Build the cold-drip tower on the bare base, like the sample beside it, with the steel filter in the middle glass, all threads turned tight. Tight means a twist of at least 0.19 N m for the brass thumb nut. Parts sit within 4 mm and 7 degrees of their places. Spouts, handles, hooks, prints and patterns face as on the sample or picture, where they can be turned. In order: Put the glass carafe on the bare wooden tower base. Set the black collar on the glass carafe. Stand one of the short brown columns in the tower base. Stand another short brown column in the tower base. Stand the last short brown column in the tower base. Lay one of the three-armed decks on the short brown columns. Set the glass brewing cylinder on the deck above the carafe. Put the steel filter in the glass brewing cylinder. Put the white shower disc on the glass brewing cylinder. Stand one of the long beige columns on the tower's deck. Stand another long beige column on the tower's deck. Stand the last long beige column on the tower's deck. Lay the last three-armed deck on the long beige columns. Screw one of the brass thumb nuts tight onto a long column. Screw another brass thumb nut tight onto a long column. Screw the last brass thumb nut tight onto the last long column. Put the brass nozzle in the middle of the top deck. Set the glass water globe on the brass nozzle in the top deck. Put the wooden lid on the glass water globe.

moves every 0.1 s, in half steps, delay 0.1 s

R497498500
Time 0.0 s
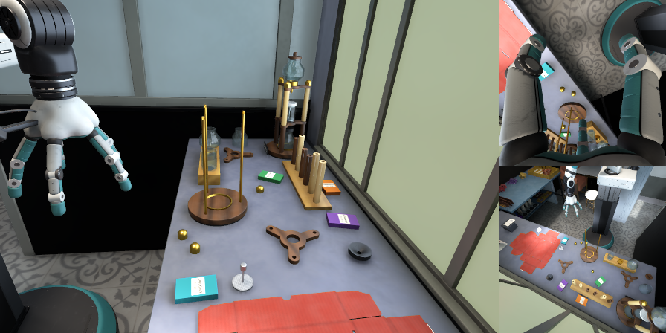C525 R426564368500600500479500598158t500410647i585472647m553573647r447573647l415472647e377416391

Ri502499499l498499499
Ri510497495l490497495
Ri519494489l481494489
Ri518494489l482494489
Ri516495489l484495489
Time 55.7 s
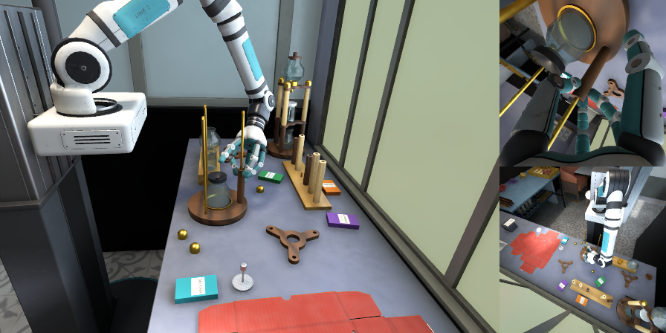C525 R500600451478572434591490459018t500482647i590471645m509513647r490514648l410471645e466469465

Rt500506497m497498498r504493496
Rt500502499m499499500r501498499
R497496497t500499500m500501500r500501500
hold
R499496496t500499500m501501500r500500499
R500496497t500499500r499500500
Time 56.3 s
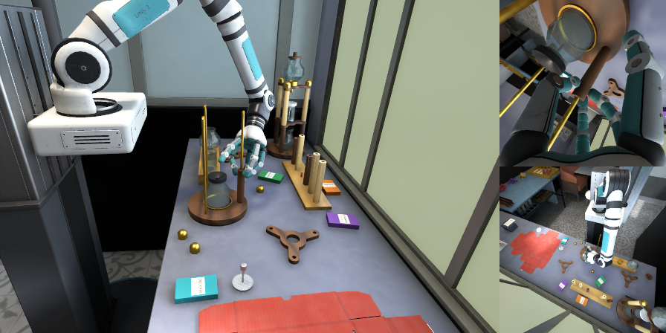C525 R500600451478572434591490459021t500480647i590471645m510515647r489515648l410471645e465469464

R499492499t500497500m502503500r498502500
R499482499t500494499i508498496m503505500r495506499l492498496
R499472499t500496499i515495491m503504500r497505499l487496492
R497466497t500499500i516495490r498503499l485495490
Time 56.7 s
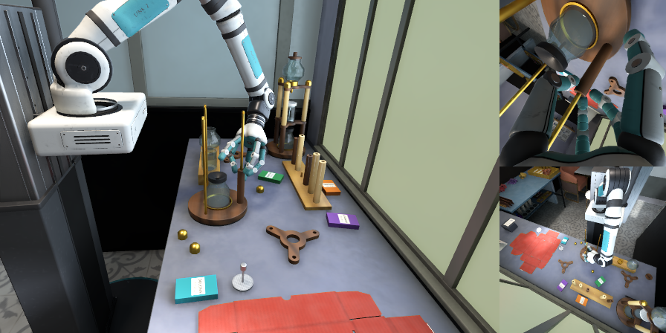C525 R500597451478572434591490459029t500476647i593470643m512517647r487518648l406470643e465468464

R497464497t500501500i514496490l487496491
R499476499i510497492r500499500l490497492
Ri507498494l493498494
Rl496498496
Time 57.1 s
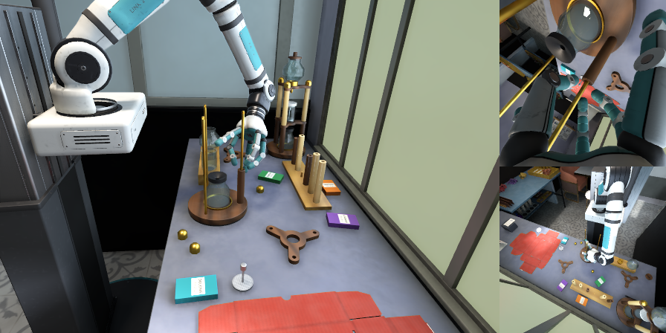C525 R500592451478572434591490459031t500476647i610464631m513519647r486519647l390465632e462464462

Rl497499497
R499496499t500499500m501501500r499501500
R502488509502502496500
R509476522503506492500
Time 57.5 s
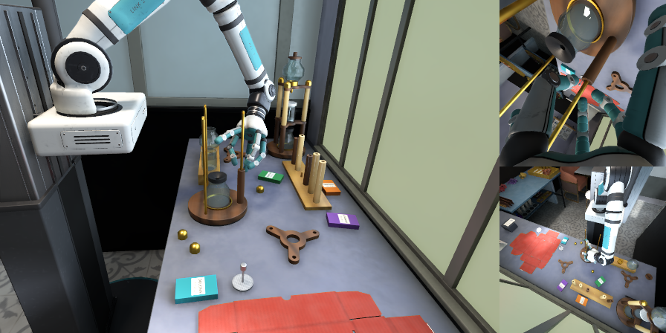C525 R500591452479572434590489459033t500475647i612464630m514520647r485520647l388464629e461463462

R522464537509512486500t500499500m501501500
R539456549514520479500
R562456554519530470500
R583458557524538464500
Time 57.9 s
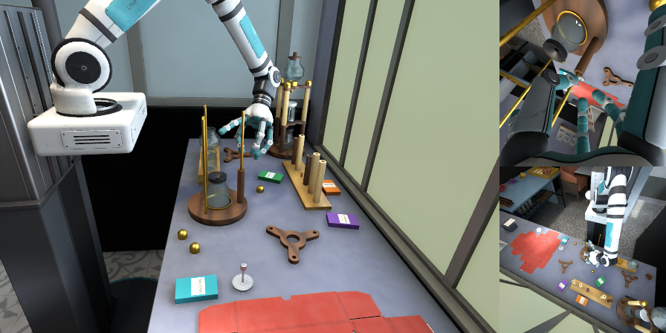C525 R509583463482581444581480445034t500474647i612464630m515521647r485520647l388464629e458460461

R592460554529544463500
R592462554532548463500
R591462553531552466500
R592462554534552469500
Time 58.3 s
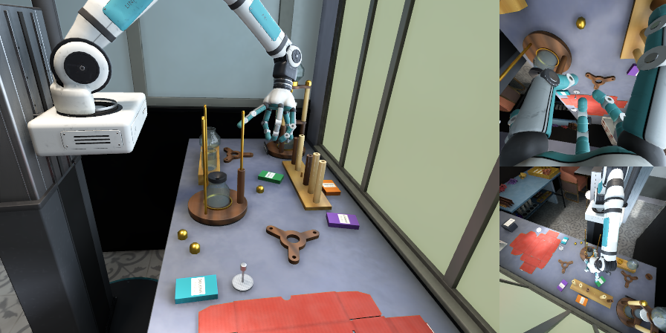C525 R529575476489594469550478416034t500474647i612464630m515521647r485520647l388464629e460460457

R595462554534550475500
R592462554532548479500
R582466550528540486500
R567472542522528488500
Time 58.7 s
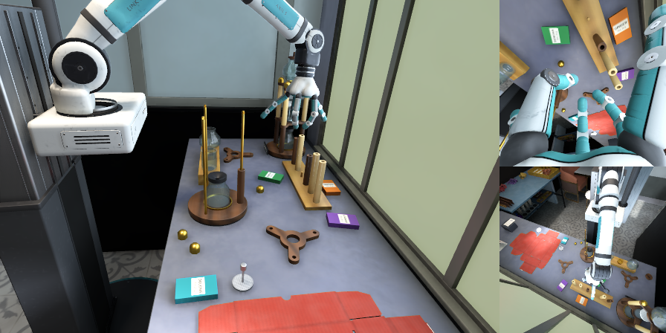C525 R549568488497600493516493401034t500474647i612464630m515521647r485520647l388464629e465464455

R547482528513518494500
R528488516507510496500
R514492506
hold
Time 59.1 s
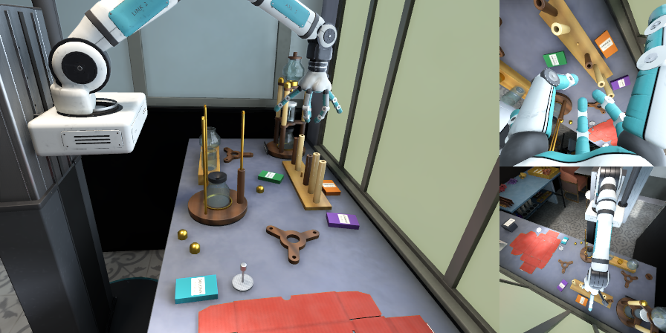C525 R557565493500600499507499400034t500474647i612464630m515521647r485520647l388464629e468467456

hold
hold
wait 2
B498507500
B495518500
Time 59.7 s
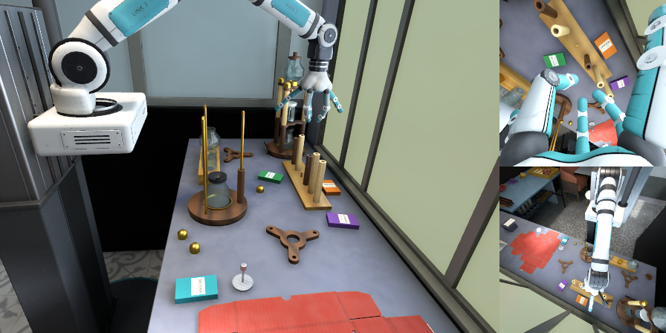C525 R557565493500600499507499400034t500474647i612464630m515521647r485520647l388464629e468467457

B493530500
R494498505500500500500 B491540500
B489547500
B488549501
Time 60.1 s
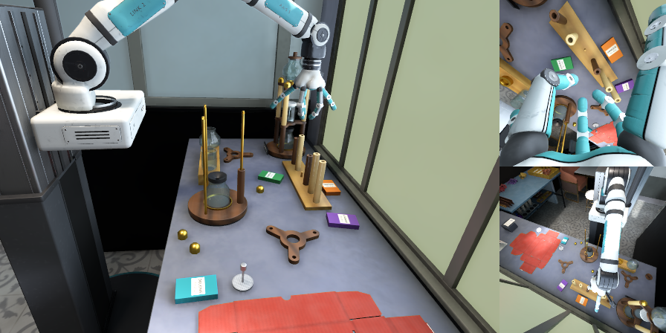C525 R552565503500600500507500400034t500474647i612464630m515521647r485520647l388464629e463467466

B488547501
B490542500
B492534500
B495523500
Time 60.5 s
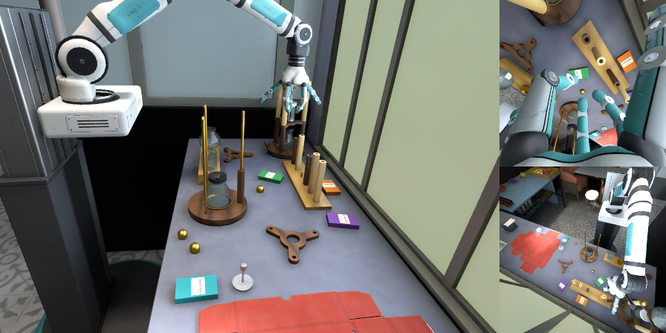C525 R542565524500600499507499400034t500474647i612464630m515521647r485520647l388464629e453467488

hold
hold
hold
hold
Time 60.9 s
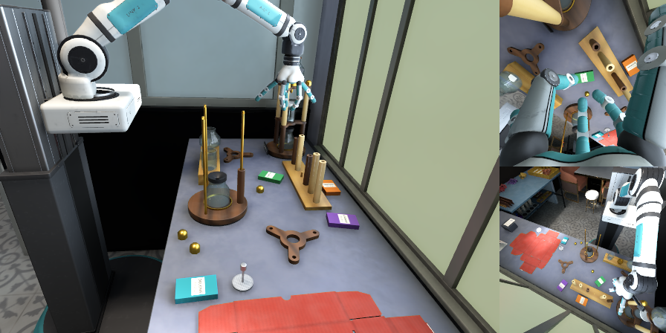C525 R541565527500600500507500400034t500474647i612464630m515521647r485520647l388464629e452467490

hold
hold
hold
hold
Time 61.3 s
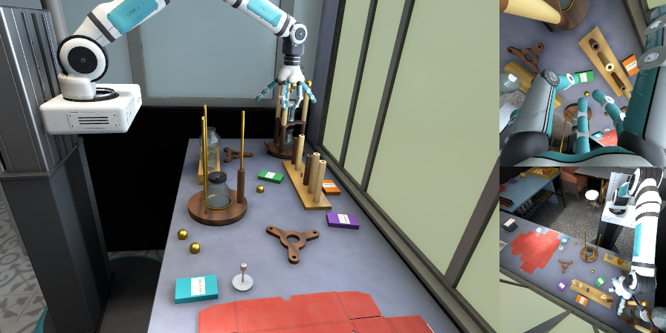C525 R540565528500600500507500400034t500474647i612464630m515521647r485520647l388464629e452467490

R506508500
R514520504
R524536508
R535548512
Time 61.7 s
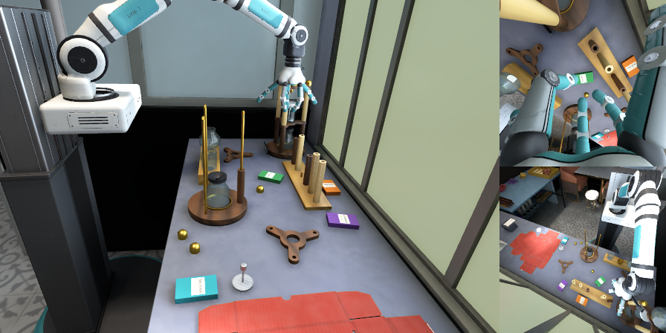C525 R542567528500600500507500400034t500474647i612464630m515521647r485520647l388464629e453469491

R540558515
R543560515
R536552513
R526540508
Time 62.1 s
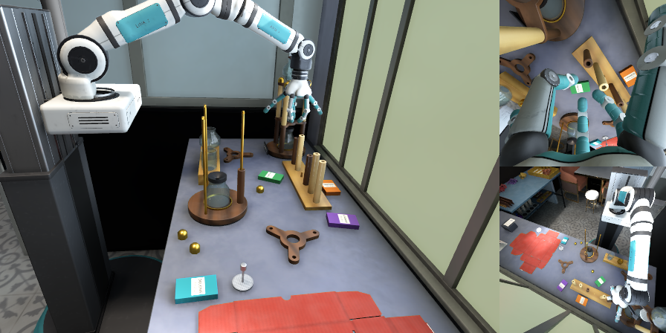C525 R551581532499600499507499400034t500474647i612464630m515521647r485520647l388464629e463487495

R514530504
R504524499
R499514499
hold
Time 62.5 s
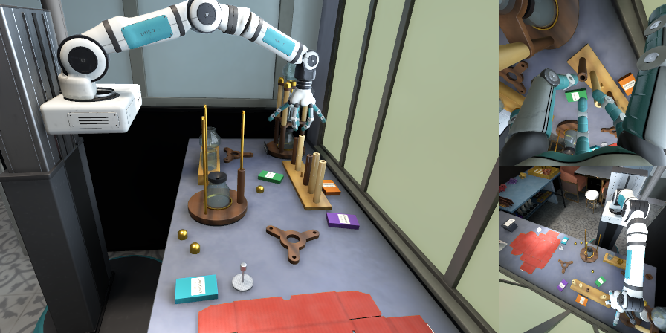C525 R554587533500600500507500400034t500474647i612464630m515521647r485520647l388464629e465492496

hold
hold
R497506497
R497518497
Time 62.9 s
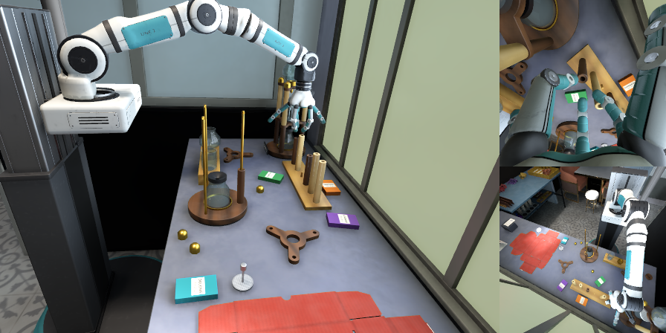C525 R554588533500600500507500400034t500474647i612464630m515521647r485520647l388464629e465492496

R497532497
R499540499501502499500
R499540499
R499538499
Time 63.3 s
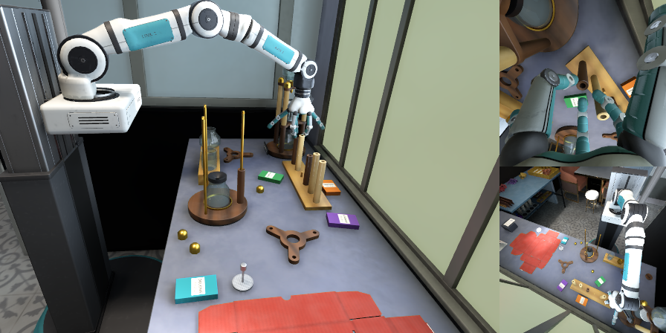C525 R554596533500600500506500400034t500474647i612464630m515521647r485520647l388464629e466496496

R497530497
R497520497
R499508499
hold
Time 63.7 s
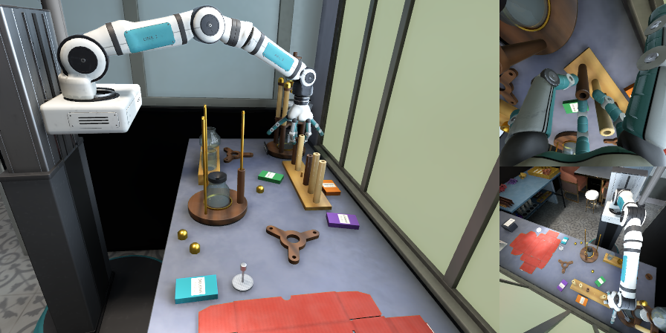C525 R554602533500600500506500400034t500474647i612464630m515521647r485520647l388464629e467499497

hold
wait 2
R497500497t500502500m499498500r502498500
Rt500505500m497495500r504495500
R497500497t500505500
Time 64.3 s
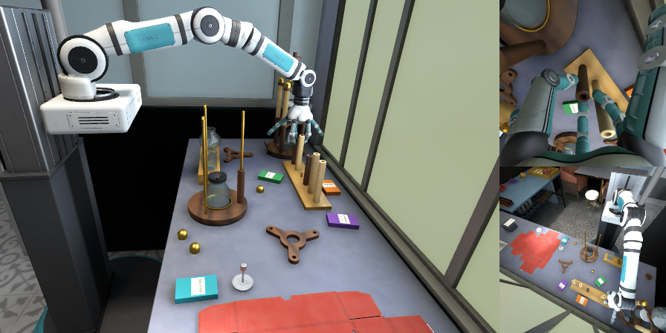C525 R554602533500600500506500400031t500476647i612464630m514519647r486519647l388464629e467499497

Rt500505500m496495500r504495500
Rt500505500m496495500r504495500
Rt500505500m496495500r504495500
Rt500501500m496495499r503496499
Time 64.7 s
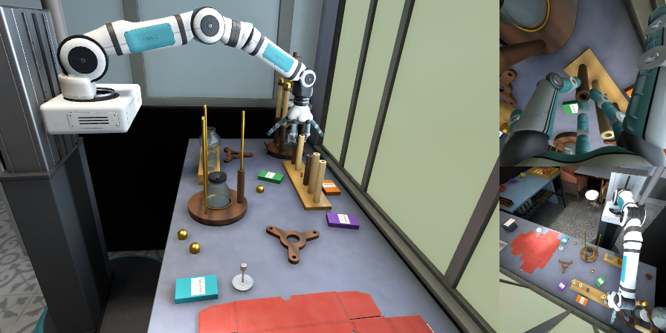C525 R554602533500600500506500400020t500481647i612464630m511515648r490514648l388464629e467499497

Rt500504498m498497498r503496497l501500501
Rt500507496i496501504m496495496r504494496l503501503
Rt500509495i494502505r504495496l506502505
R499494499l506502505
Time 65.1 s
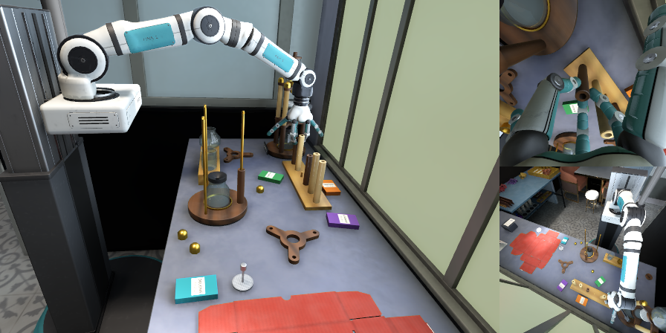C525 R554602533500600500506500400018t500481647i611464631m510513647r490513647l389464630e467499497

R500482497t500507496i494502505l506502505
R499464496i494502505l506502505
R495440491500504500500i494502504l506502504
R488424487500508500500i494502504r503494497l506502504
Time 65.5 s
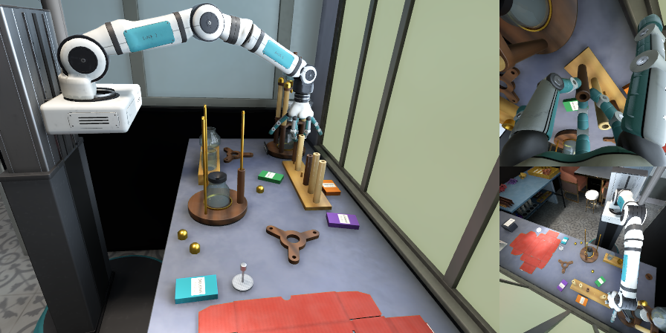C525 R554595533500600500505500400018t500482646i602467638m510513647r491513647l397467637e466495496

R480422475500512500500i494502504l506502504
R469432463501516501500i493502504l507502504
R460442450501520501500
R452448438500522500500i495502503l507502504
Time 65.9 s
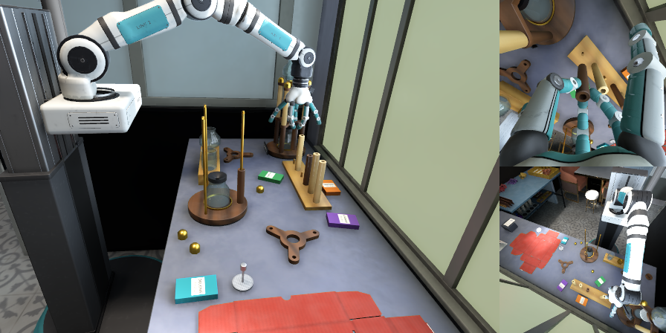C525 R549582528500600501496501400018t500482646i596469642m510513647r490513647l404469641e462483493

R443448425500528500500i495502502
R435444416499534501500l505502503
R430442410499538501500
R428442411499542501500
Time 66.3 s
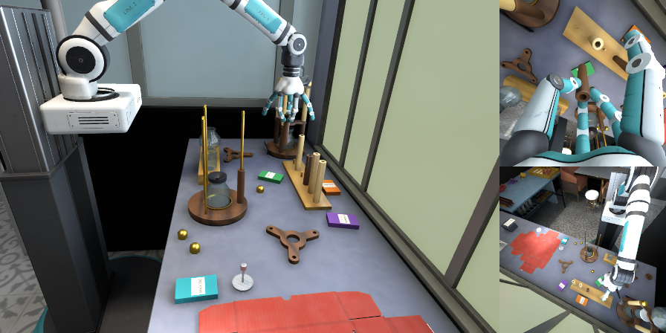C525 R535570509501600500470501405018t500482646i590471644m510513647r490513647l410471645e448460482

R428440409500544503500
R428440409500546503500
R428440409499548501500
R428440409499548501500
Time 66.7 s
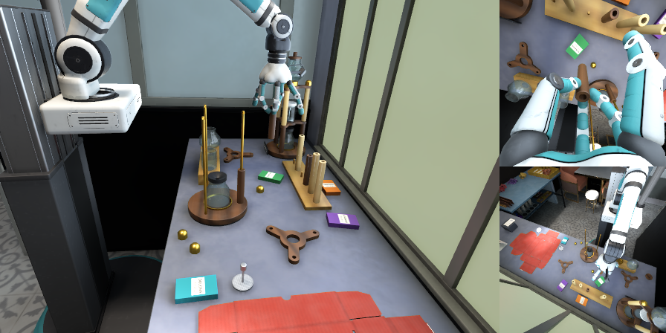C525 R520557490501600500440501420018t500482646i590471644m510513647r490513647l411471645e432446472

R428440409499548501500
R430440407499548501500
R430440407499546501500
R428440409500546503500
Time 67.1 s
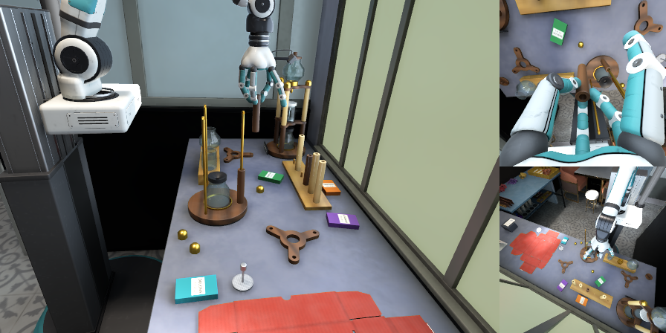C525 R505545471501600500416501445018t500482646i590471644m510513647r490513647l411471645e413438465

R428440409499544501500
R430440407499542501500
R430438407499540501500
R431440409499536501500
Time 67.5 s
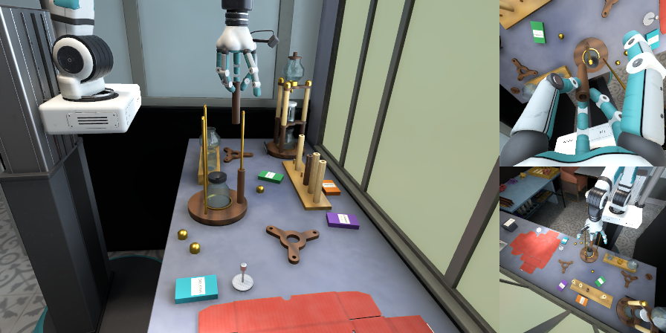C525 R490533452501600500403500474018t500482646i590471644m510513647r490513647l411471645e395434463

R434444414499530501500
R440448422499526501500
R452458438500518503500
R466470453500512503500
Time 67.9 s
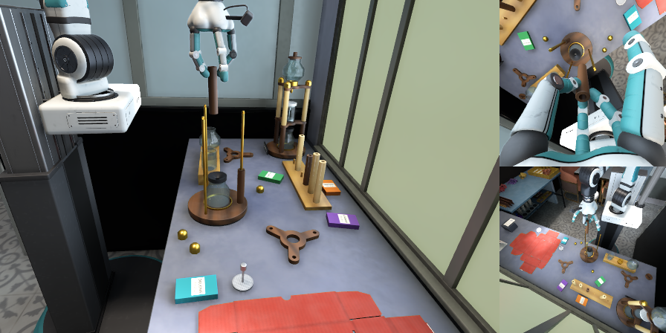C525 R478523437501600500400501492018t500482646i590471644m510513647r490513647l411471645e384434465

R482490471499508501500
R491506484
hold
R500502497
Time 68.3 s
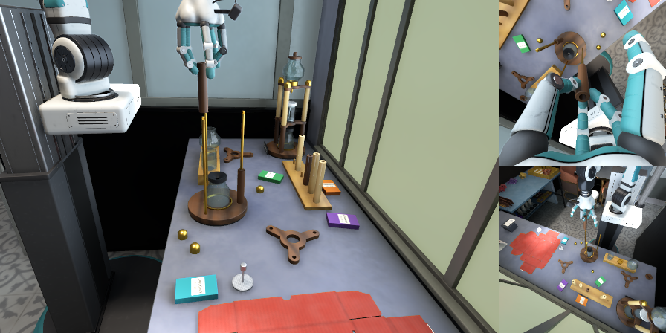C525 R474522432500600500400500497018t500482646i590471644m510513647r490513647l411471645e381434466

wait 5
R500500500
hold
hold
hold
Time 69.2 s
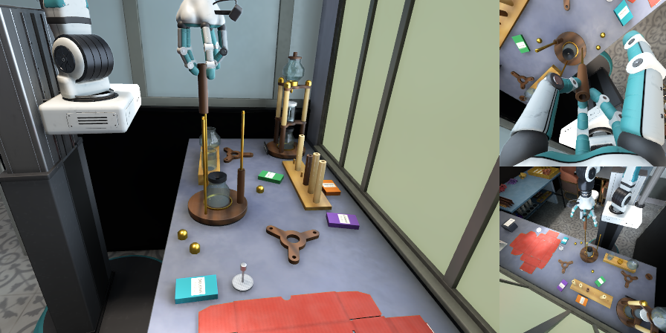C525 R474522432500600499400500497018t500482646i590471644m510513647r490513647l411471645e382434466

R499500499
R499504499
R497506500
R496506501
R496504501
R497506500
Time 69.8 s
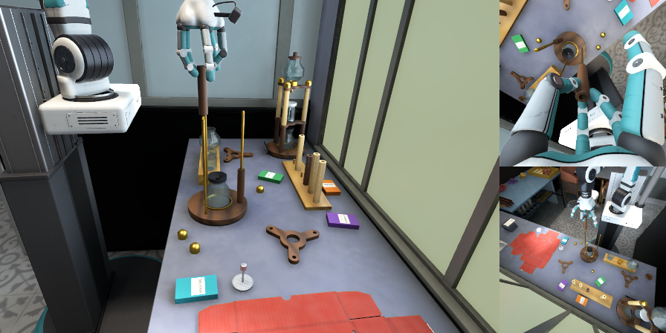C525 R473524432500600499400500497018t500482646i590471644m510513647r490513647l411471645e381434466

R500508500
R501508499
R500508497
R499508499
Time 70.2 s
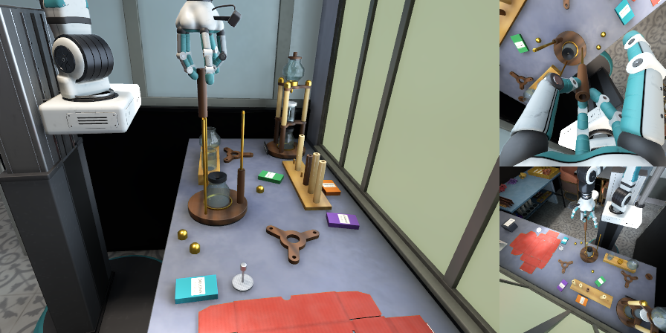C525 R474525432500600499400500497018t500482646i590471644m510513647r490513647l411471645e382434466

R499506499
hold
hold
hold
